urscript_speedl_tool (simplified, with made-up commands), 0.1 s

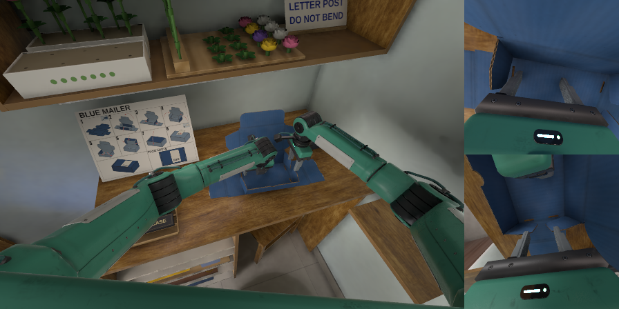R 256 664 532, 0 100 -1, -19 1 98, 51. L 101 728 535, -5 96 26, 98 0 18, 80. Base. Camera 745, 0 76 66, 100 0 0

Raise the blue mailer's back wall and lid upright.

right: speedl(in_tool([-0.001, 0.007, 0.020, 0.39, 0.01, 0.00]), a=5)
right: rq_move(200)
left: speedl(in_tool([0.027, 0.010, -0.075, 0.00, 0.00, 0.00]), a=5)
left: rq_move(69)
set_base([0.000, 0.000, 0.00])
